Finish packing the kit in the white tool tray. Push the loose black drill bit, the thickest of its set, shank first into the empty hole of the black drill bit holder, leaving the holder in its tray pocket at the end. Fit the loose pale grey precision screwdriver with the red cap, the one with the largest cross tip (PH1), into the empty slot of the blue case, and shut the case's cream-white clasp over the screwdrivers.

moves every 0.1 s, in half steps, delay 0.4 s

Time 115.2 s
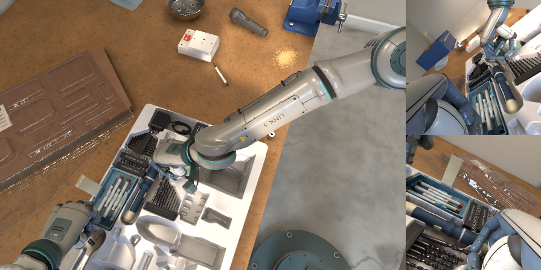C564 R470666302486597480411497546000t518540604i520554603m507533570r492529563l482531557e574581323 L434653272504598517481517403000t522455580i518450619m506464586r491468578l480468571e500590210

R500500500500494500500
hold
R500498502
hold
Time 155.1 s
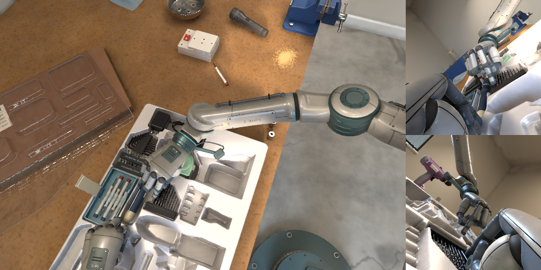C564 R465665289458575449453434441000t521545580i517552620m506537588r492532578l480532571e574622324 L448664268504589545490545411000t522455580i518454618m506464586r491468578l480468571e499584192

Ri501491497
Ri501495498
hold
Rt499500500
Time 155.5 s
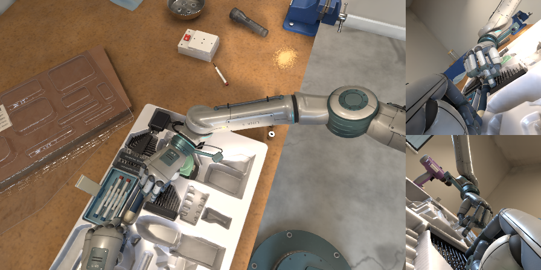C564 R464665287458575449454434441000t521545580i518551620m506537588r492532578l480532571e573622323 L448664268504589545490545411000t522455580i518454618m506464586r491468578l480468571e499584192

R494534489i501495498
R495524493503498494500i501494498
R496512497505498495500
R500502502505498495500i501494498
R503496509505500495500i501495498
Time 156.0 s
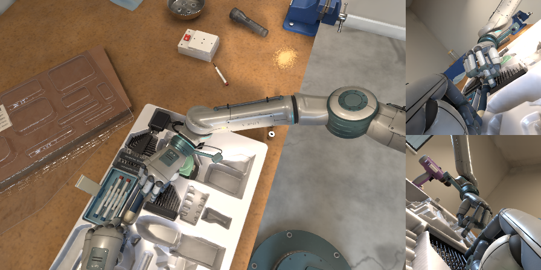C564 R464665287458574448454433442000t521545580i518550619m506537588r492532578l480532571e572622323 L448664268504589545490545411000t522455580i518454618m506464586r491468578l480468571e499584192

R501494516503500496500 Li502509495
R503500519503500496500i500501500
R499510516i500502501 Li502509496
R496514510t500501500i499502501 Li501507497
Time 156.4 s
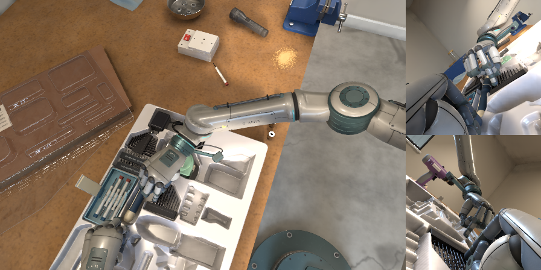C564 R465664287460577450453436439000t521545580i518547618m506537588r492532578l480532571e573621325 L448664268505589545490546412000t522455580i518454618m506464586r491468578l480468571e499583192

R495516503
R493516503i500501500 Li502509495
R492520501
R492522499 Li502509496
